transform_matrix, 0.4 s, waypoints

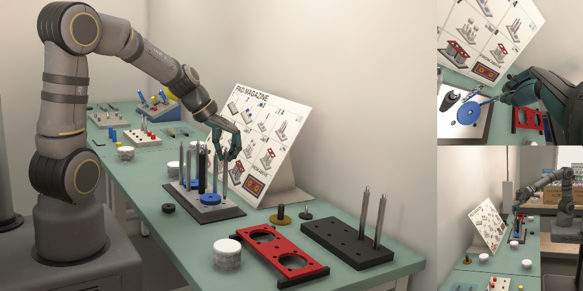R 453 96 999, 0 0 -100, 92 -39 1, 6, tips 13 30 105, 20 48 106, 5 49 106. Base. Camera -48 -817 1340, 45 85 -29, 89 -46 3
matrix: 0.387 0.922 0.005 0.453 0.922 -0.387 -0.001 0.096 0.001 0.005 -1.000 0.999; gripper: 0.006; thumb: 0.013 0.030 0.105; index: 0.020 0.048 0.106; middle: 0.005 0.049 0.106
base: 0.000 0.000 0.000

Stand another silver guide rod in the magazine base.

matrix: 0.387 0.922 0.005 0.453 0.922 -0.387 -0.002 0.097 0.000 0.005 -1.000 0.985; gripper: 0.000; thumb: 0.013 0.037 0.103; index: 0.019 0.044 0.104; middle: 0.006 0.046 0.104
